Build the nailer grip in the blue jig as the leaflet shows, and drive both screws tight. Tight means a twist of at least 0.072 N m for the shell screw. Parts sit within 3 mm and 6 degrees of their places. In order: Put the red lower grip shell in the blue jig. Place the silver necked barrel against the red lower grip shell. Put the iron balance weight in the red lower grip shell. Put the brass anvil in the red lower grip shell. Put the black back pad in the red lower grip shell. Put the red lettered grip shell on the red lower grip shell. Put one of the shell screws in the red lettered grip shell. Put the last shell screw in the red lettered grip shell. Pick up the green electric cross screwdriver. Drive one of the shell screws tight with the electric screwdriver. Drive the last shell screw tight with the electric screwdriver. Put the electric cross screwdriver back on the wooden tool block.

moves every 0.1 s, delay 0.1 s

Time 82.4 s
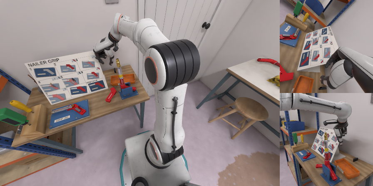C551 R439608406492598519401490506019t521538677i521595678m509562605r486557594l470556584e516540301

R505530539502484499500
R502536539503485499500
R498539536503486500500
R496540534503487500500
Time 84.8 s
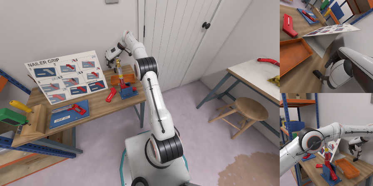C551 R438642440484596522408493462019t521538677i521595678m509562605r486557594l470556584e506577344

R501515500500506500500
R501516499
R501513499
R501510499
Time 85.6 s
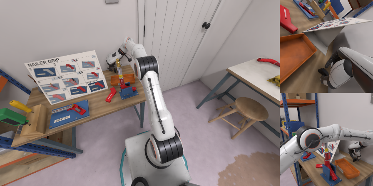C551 R438652440485596523405493468019t521538677i521595678m509562605r486557594l470556584e506575343

R501499500
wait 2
R501499499t500503500i500498500
Rt500506500i500496500
Ri500496500
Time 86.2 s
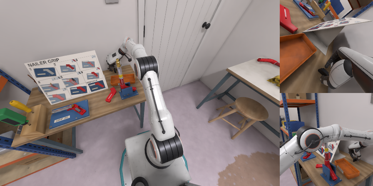C551 R438652440485596523405493468019t521539677i521595678m509562605r486557594l470556584e506575343

Rt500505500i500496500
Rt500504500i500496500
Rt500504500i500496500
Rt500504500i500495500
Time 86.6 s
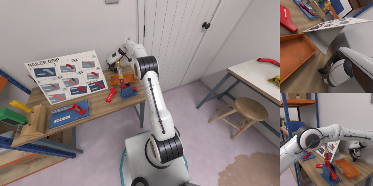C551 R438652440485596523405493468009t521546677i522590678m509562605r486557594l470556584e506575343

Rt500504500i500495500
Rt500505500i500495500
Rt500505500i501495500
Rt500502499i500498499
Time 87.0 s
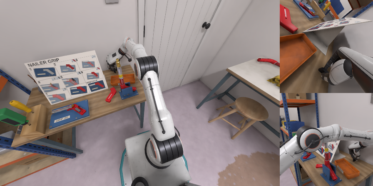C551 R438652440485596523405493468002t521550677i522585678m509562605r486557594l470556584e506575343

Rt501506498i501493498m500500498r500500497l501500498
Rt501511496i502489496m500499495r500500496l501501496
Rt501512496i502489496r500500496
Rt501513496i502488496m500500495r500500496l501501496
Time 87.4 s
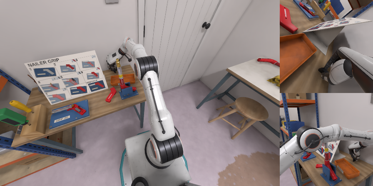C551 R438652440485596523405493468000t521551677i522583678m509562603r486557591l470556582e506575343

Rm500500495r500500496l501501497
Rr499500496l500501497
Rm500500496r499501496l500500497
Rm500500496r500501496l500501497
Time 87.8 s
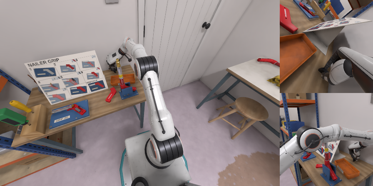C551 R438652440485596523405493468000t521552676i523583678m509562597r486557586l470558578e506575343

R501497499
R501489499m500500496r500501497l500501497
R501480498
R502470491m500501497r499502498l500501498
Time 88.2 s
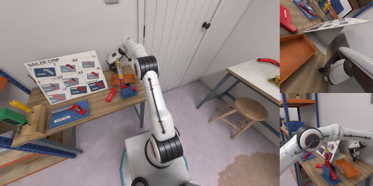C551 R438650440485596523405493468000t521552676i523583678m510562592r486558582l469559574e507574342

R503464483
R504458475m500502498r499502499
R505456469
R504458465
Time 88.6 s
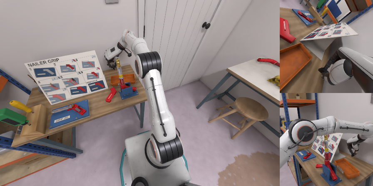C551 R439636434485596524405493468000t521552676i523583678m510563589r486560580l469560572e508565335

R502461462
R500465458
R498468455
R496472453499499500500
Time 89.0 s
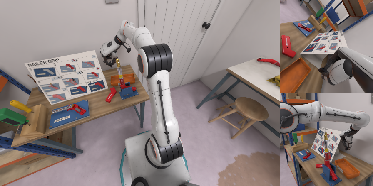C551 R440619418485596524405493469001t521552676i523583678m510564589r485560580l469560572e512550320

R494476451
R493480449
R492484448
R491488446498499500500
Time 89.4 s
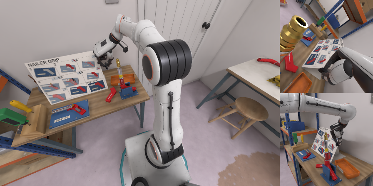C551 R437609397484596524406493468001t521552676i523583678m510564589r485560580l469560572e516541302

R490493447
R489498446
R489502446
R490507448499499500500t502513496r500501499
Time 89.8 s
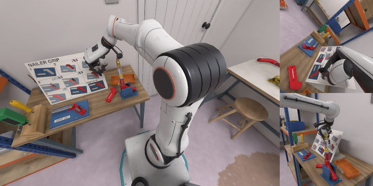C551 R432606374484596524406492468001t521552676i523583678m510564589r485560580l469560572e521536284

R489512449
R490519451499499500500
R491525453499498500500
R494532459
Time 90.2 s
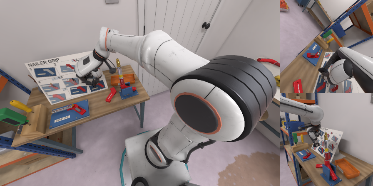C551 R427611352485596523406493467000t521552676i523583678m510564589r486561579l469560572e528535272

R496539466499498501500
R500545476499497501500
R503548485499497500500
R505544493499498500500
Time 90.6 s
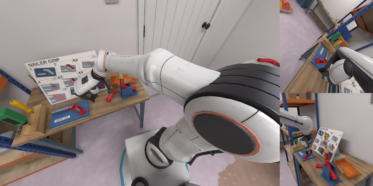C551 R425628337484596523407493464000t522552676i523583678m510564589r486561579l469560572e532535268

R506539497500498501500
R505530500
R503523500500499500500
R502512500
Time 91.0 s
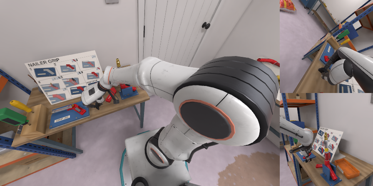C551 R427645335483596522408493462000t522552676i523583678m510564589r486561579l469560572e528535272

hold
R501499500
hold
hold
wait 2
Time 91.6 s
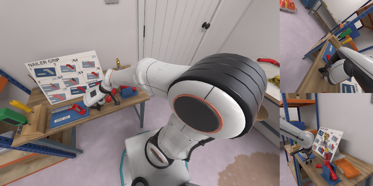C551 R427648335484596522408493461000t522552676i523583678m510564589r486561579l469560572e526535274

R501502500
R501505500501499500500
R501506500
R501504500t503512497i501489497
R501503500
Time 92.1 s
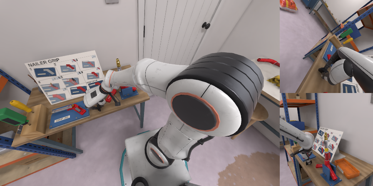C551 R427650335484596522408494460000t522552676i523583678m510564589r486561579l469560572e526535275

R501503500
R501502500
hold
hold
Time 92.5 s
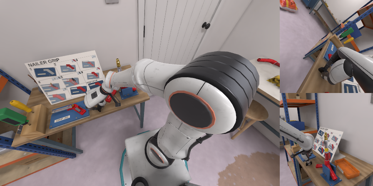C551 R427652335484596522408494460000t523552677i522583678m510564588r486561579l469560572e525535275

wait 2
R501500500t501506498i501494498
Rt500499500i500499500
Ri500501500
Rt500499500i500502500
Rt500498500i499502500
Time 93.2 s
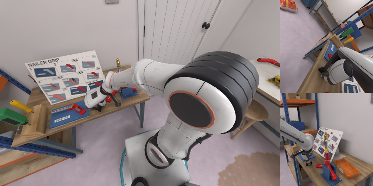C551 R427652336484596522408494460003t522550677i522584678m510564588r486561579l469560572e525535275

Rt500497500i499503500
Rt500491500i499508500m500498506r500498505l501498504
Rt499489500i499509500m499500507l500498504
Rm499498511r500498509l501497508
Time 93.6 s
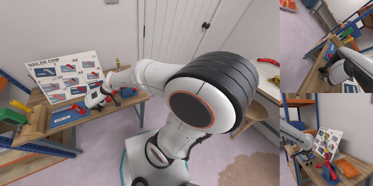C551 R427652336484596522408494460009t522546677i522589678m510564590r486560581l469559573e525535275

Rm499500506r500498507l500499505
Rm500501505r500501505l500500504
Rm500500503r500500503l501500502
Rm500500503r500500503l501500502
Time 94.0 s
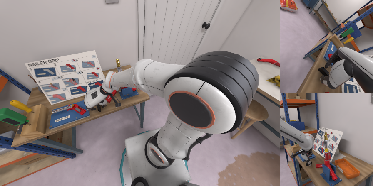C551 R427652336484596522408494460020t521538677i521596679m509563600r486558590l469557581e525535275

Rm500500503l501500502
Rm500500503r500499502l500500502
Rl500499502
Rm500500502
Rl501499501
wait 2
R501500501
hold
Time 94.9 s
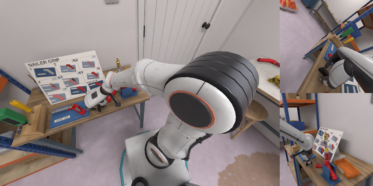C551 R427652336484596522408494460020t521537677i521596679m509562605r486557594l470555585e525535275

hold
hold
R501487500500502500500t500496500i500504500
R501477500499505501500t500490500i500509500
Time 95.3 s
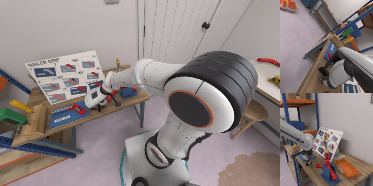C551 R428652336484596522408494461020t521537677i521596679m509562606r486557594l470555585e525535275

R501479500497510502500t500485500i500514500
R502490501495514501500
R502495501495516501500
R501496501496517502500
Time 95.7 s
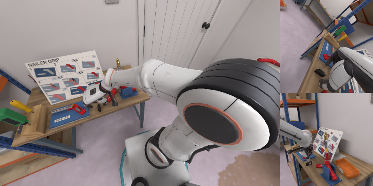C551 R428645336486597520403490477042t521523677i521610679m509562606r486557594l470555585e529535270

R501497501496517502500
R501496501495518502500
R501496501496518501500
R501496501496517501500
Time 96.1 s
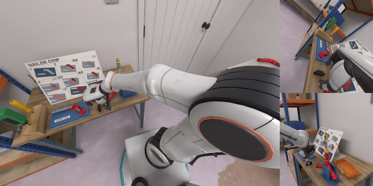C551 R428643336488598516401487504043t521522677i521611679m509562606r486557594l470555585e533535267

R500496500496517501500
R500496501497517500500
R500497500497516500500
R500497500497514500500
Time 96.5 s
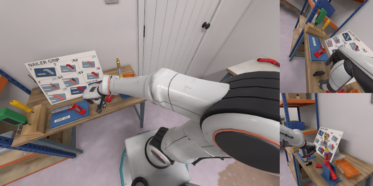C551 R428642337491599513406487530043t521522677i521611679m509562606r486557594l470555585e537535264

R500498501498512500500
R499498501498512500500
R500498501498512500500
R500498500498512500500
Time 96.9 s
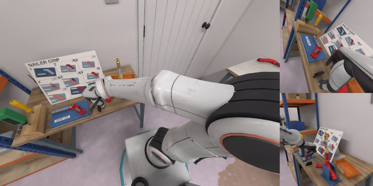C551 R428641337493599510413489548043t521522677i521611679m509562606r486557594l470555585e539536264

R500498500497513500500
R500498501497513500500
R500498502497515499500
R500498501497517499500
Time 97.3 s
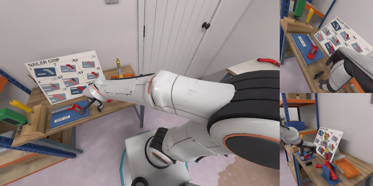C551 R427641336494600507424491564043t521522677i521611679m509562606r486557594l470555585e539536265

R499498501498518499500
R499498501498518498500
R499499501497518498500
R500500501497516498500
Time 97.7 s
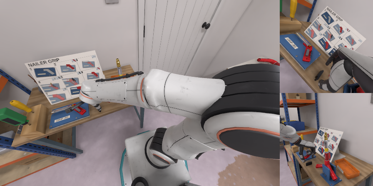C551 R427640337497600503444496582043t521522677i521611679m509562606r486557594l470555585e537535268

R501500501498513499500
R501500500499510499500
R500500500499507499500
R500500500
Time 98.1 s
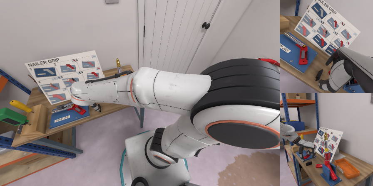C551 R427640337498600501460499592043t521522677i521611679m509562606r486557594l470555585e533535270

hold
hold
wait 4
R501506499500503500500
R501512499500505499500
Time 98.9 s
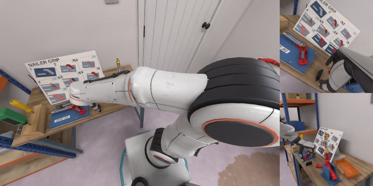C551 R427640337499600500461499592043t521522677i521611679m509562606r486557594l470555585e532535270

R501516499500504499500
R501515499
R501513499
R501510500
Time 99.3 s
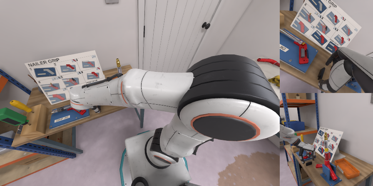C551 R427647336500600500466500594043t521522677i521611679m509562606r486557594l470555585e528535272

R501509500
R501507500
hold
hold
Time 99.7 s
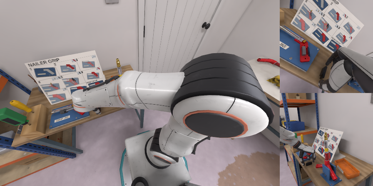C551 R427651336500600500466500594043t521522677i521611679m509562606r486557594l470555585e526535273

hold
Rt500508500i500494500
hold
Rt500507500i500493500
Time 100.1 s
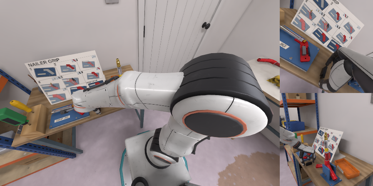C551 R427651336500600500466500594037t521526677i521607679m509562606r486557594l470555585e526535273

Rt500505500i500493500
Rt500500499i500497500
Rt501504499i501494499m500500499r500500499l500500499
Rt501509499i501490498m500499495r500500496l500500496
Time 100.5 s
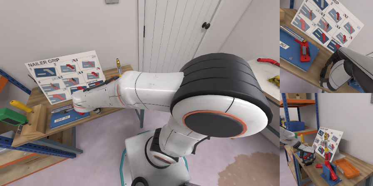C551 R427651336500600500466500594033t521529677i521604679m509562606r486557594l470555585e526535273

Rt501513498i501488497l501501496
Rm500500495r500500496l501501496
Rt500514498i501488498m500500495r500500496l501501496
Rt500513498r500500496
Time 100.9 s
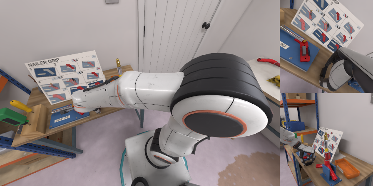C551 R427651336500600500466500594031t522530677i521602678m509562599r486557589l470556580e526535273

Rm500500496r500501496l500501497
Rt501512498m500500496r500501496l500501497
R501494500
R501486500m500500496r499501496l500501497
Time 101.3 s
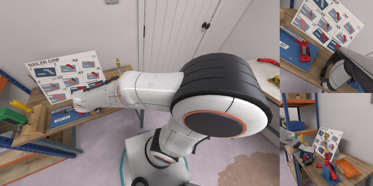C551 R427651336500600500466500594030t521530677i521602678m509562594r486558584l470557576e526535273

R494479500500497500500
R483478499501493498500m500501497r500502498l500501498
R474481498501488496500
R472486498501485495500m500502499r500502499l500501499
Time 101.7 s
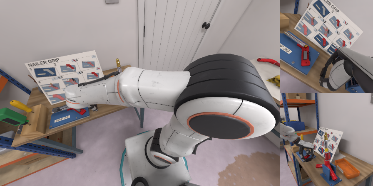C551 R422643336502600502459499591031t521530677i521602678m509562590r486559581l469559573e527535273

R474488499501482495500
R479490499501482496500
R482491500501482496500
R482492500500483496500
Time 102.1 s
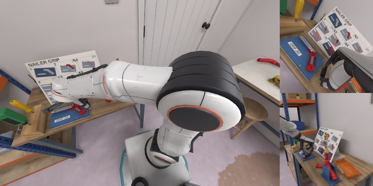C551 R413633334510599505438502578032t521530677i521602678m509564589r486560580l469560572e521530273

R480493499500483495500
R477494499500483495500
R475496498499485496500
R475499498499487497500
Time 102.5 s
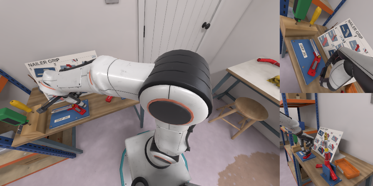C551 R402635335517598509420508559032t521530677i521602678m509564589r486560580l469560572e514536278

R480505498499491498500
R489514498499495499500
R497515499
hold
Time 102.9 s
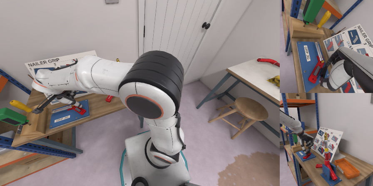C551 R396635334520598509414513550032t521530677i521602678m509564589r486560580l469560572e506533279

hold
R501499500
hold
hold
hold
